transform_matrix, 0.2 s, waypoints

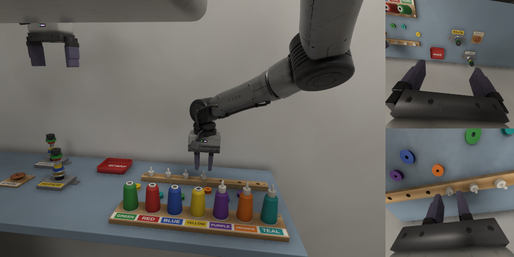R 518 -89 68, -1 0 -100, -9 100 0, 29. L 405 302 368, 0 0 -100, 0 100 0, 94. Base. Camera -161 -188 378, 94 19 -27, 20 -98 2
right matrix: -0.996 -0.086 -0.006 0.518 -0.086 0.996 0.000 -0.089 0.006 0.001 -1.000 0.068; gripper: 0.029
left matrix: -1.000 -0.001 -0.001 0.405 -0.001 1.000 0.000 0.302 0.001 0.000 -1.000 0.368; gripper: 0.094
base: 0.000 0.000 0.000

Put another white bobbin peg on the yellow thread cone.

right matrix: -0.997 -0.077 -0.001 0.518 -0.077 0.997 -0.007 -0.090 0.002 -0.007 -1.000 0.049
